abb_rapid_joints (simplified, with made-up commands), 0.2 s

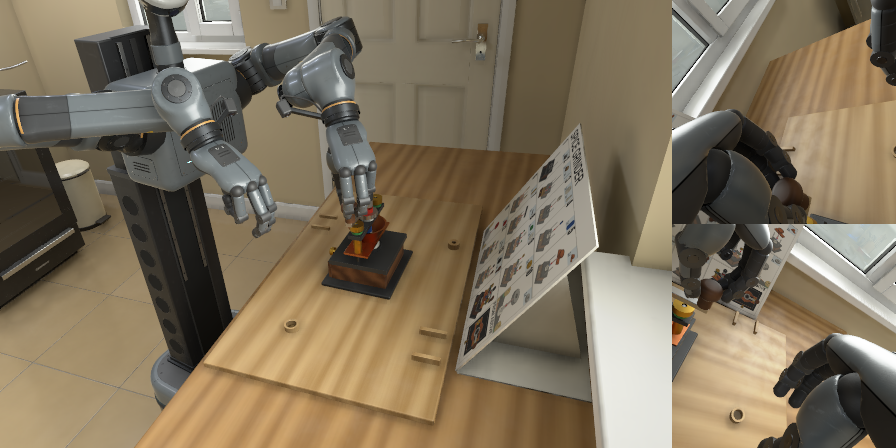R joints 137 108 -125 139 76 -68 67, 498 -280 208, -1 0 -100, 99 -16 -1, 40, tips 17 19 124, 26 75 125, 6 75 124, -13 40 66. L joints 105 31 -81 85 84 -58 43, 610 -155 201, 0 0 -100, -77 64 0, 23, tips 17 -26 124, 25 -66 125, 6 -66 125, -13 -41 58. Torso joints 585. Base. Camera 1003 -778 610, -48 71 -52, 85 53 -7
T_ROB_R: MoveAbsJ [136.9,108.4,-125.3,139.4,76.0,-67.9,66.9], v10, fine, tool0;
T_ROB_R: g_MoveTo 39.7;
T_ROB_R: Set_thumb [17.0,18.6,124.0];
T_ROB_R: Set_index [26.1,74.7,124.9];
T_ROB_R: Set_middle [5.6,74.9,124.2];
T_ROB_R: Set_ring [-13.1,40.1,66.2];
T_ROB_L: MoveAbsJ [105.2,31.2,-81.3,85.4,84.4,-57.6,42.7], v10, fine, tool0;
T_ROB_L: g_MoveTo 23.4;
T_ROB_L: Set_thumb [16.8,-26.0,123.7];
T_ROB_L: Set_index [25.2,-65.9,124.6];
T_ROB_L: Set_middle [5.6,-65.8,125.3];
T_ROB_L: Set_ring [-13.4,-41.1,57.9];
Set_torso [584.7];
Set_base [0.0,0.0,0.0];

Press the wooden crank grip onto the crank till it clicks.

T_ROB_R: MoveAbsJ [136.9,108.4,-125.3,139.4,76.0,-67.8,66.9], v10, fine, tool0;
T_ROB_R: g_MoveTo 39.6;
T_ROB_R: Set_thumb [16.2,18.7,124.0];
T_ROB_R: Set_index [25.7,75.1,124.9];
T_ROB_R: Set_middle [5.6,74.8,124.2];
T_ROB_R: Set_ring [-13.3,40.2,65.7];
T_ROB_L: MoveAbsJ [105.2,31.1,-81.3,85.3,84.4,-57.7,42.7], v10, fine, tool0;
T_ROB_L: g_MoveTo 26.7;
T_ROB_L: Set_thumb [16.7,-24.1,123.3];
T_ROB_L: Set_index [25.3,-68.2,124.5];
T_ROB_L: Set_middle [5.6,-68.1,125.0];
T_ROB_L: Set_ring [-13.4,-40.2,58.8];
